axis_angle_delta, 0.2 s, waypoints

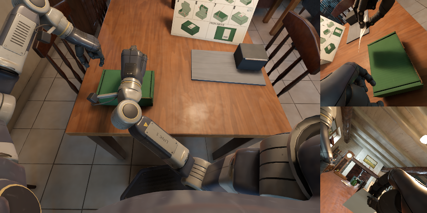R 516 16 966, 81 -18 -56, 54 -12 83, 0, tips 15 43 124, 23 54 125, 7 53 124, -10 43 56, -22 42 51. L 577 183 905, -6 13 -99, -8 99 14, 21, tips 15 -22 125, 15 -72 125, 6 -44 74, -10 -40 66, -21 -39 60. Base. Head -9 60. Camera 99 -9 1338, 49 -8 -87, -16 -99 0

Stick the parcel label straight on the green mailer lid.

right position: -0.5 4.2 -1.0; rotation: -0.18 -0.96 0.22 2.8; thumb: 0.1 1.0 -0.4; index: -0.1 -0.5 -0.2; middle: -0.1 -0.6 -0.3; ring: 0.0 0.0 0.0; little: 0.0 0.0 0.0
left position: 0.0 0.0 0.0; gripper: 2.1; thumb: 0.0 0.0 0.0; index: -0.1 0.0 0.1; middle: 0.0 0.0 0.0; little: 0.1 0.0 0.0
base: 0.0 0.0 0.0
